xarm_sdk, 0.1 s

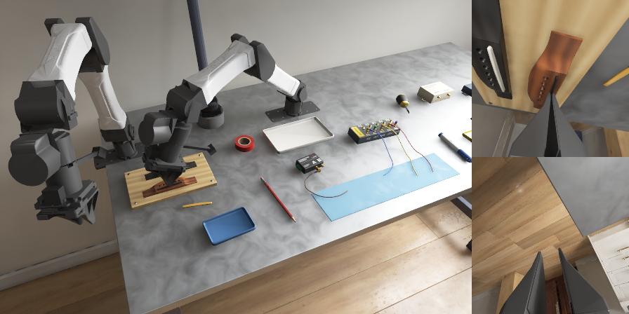R 408 -401 143, 36 -10 -93, 34 94 4, 22. L 271 -205 35, 0 -47 -88, 100 3 -1, 2. Camera 903 -265 699, -68 27 -68, 38 93 0
right.set_servo_cartesian([407.6, -401.0, 142.7, 177.6, 22.0, 159.0])
right.set_gripper_position(249)
left.set_servo_cartesian([271.1, -205.0, 35.0, -179.0, 28.3, 92.3])
left.set_gripper_position(21)

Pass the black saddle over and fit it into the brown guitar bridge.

right.set_servo_cartesian([407.5, -401.0, 142.7, 177.6, 22.0, 159.0])
right.set_gripper_position(246)
left.set_servo_cartesian([270.4, -205.0, 34.7, -178.8, 28.3, 92.4])
left.set_gripper_position(191)
